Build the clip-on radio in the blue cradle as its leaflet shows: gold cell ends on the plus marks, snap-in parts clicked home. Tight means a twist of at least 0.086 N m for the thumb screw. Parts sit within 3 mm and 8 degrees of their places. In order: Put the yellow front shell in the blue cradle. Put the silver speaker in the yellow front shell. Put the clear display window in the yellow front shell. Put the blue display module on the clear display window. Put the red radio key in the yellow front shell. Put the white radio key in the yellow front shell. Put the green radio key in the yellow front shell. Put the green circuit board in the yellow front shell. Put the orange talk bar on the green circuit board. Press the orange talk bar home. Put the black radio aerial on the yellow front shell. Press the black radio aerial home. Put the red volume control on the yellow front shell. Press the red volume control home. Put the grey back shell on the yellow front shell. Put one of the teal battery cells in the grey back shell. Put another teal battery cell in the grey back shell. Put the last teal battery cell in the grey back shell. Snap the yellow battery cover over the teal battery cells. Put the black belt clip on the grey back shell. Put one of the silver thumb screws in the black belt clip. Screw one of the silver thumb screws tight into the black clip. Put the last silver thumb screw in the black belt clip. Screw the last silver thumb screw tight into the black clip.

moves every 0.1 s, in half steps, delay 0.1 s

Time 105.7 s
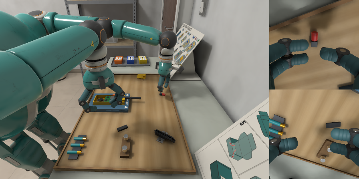C533 R475582341500600501593500537045t500468629i512531631m488530631e447527271 L537599402501600501459502409015t500517629i512484631m488484631e468532430

R480502425499550502500 L500502500
R487502452499532502500
R493500475500516500500
R498500491498506499500
R501500498
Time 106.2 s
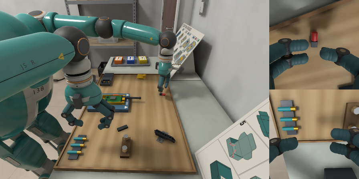C533 R471582324499600501600501499045t500468629i512531631m488530631e433524258 L537599402501600501459502409015t500517629i512484631m488484631e468532431

hold
hold
L500510500
L502518501
L502524501
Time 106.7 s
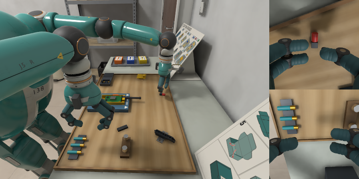C533 R471582324499600500600501498045t500468629i512531631m488530631e433524259 L537600402501600501459502409015t500517629i512484631m488484631e468533431

L500524500
L500524500
L500522500
L500518500
L500512500
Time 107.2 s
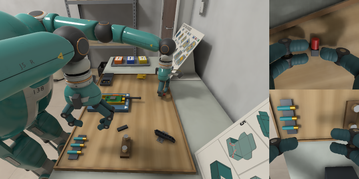C533 R471582324499600500600501498045t500468629i512531631m488530631e433524259 L537606402501600501459502409015t500517629i512484631m488484631e467537428

hold
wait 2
Lt500496500i500505500m500505500
hold
Lt500496500i500505500m500505500
Lt500501500i500505500m500505500
